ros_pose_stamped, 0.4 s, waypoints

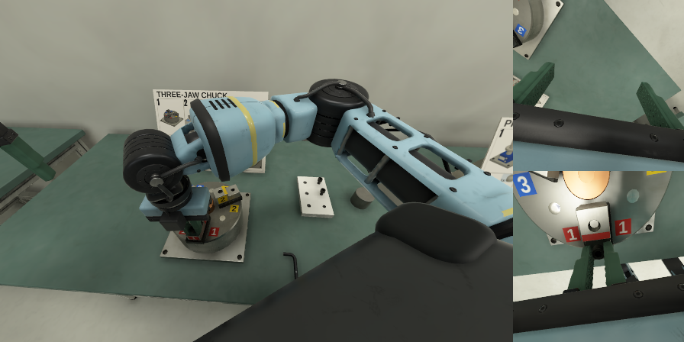R 415 18 132, 0 0 -100, -42 -91 0, 15. L 514 252 303, -1 0 -100, 0 100 0, 110. Base. Head -26 46. Camera 189 -35 506, 63 -30 -72, -44 -90 0
right_pose: {position: {x: 0.4155, y: 0.0183, z: 0.1320}, orientation: {x: 0.977, y: -0.213, z: 0.000, w: 0.001}}
right_gripper: {position: 0.0150}
left_pose: {position: {x: 0.5141, y: 0.2522, z: 0.3033}, orientation: {x: 0.000, y: -1.000, z: 0.001, w: 0.004}}
left_gripper: {position: 0.1100}
base: {forward: 0.0000, left: 0.0000, turn_left: 0.000}
head: {pan: -0.452, tilt: 0.801}

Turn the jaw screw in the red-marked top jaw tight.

right_pose: {position: {x: 0.4154, y: 0.0184, z: 0.1352}, orientation: {x: 0.977, y: -0.212, z: 0.000, w: 0.001}}
right_gripper: {position: 0.0300}
left_pose: {position: {x: 0.5140, y: 0.2523, z: 0.3033}, orientation: {x: 0.000, y: -1.000, z: 0.001, w: 0.004}}
base: {forward: 0.0000, left: 0.0001, turn_left: 0.000}
head: {pan: -0.450, tilt: 0.800}
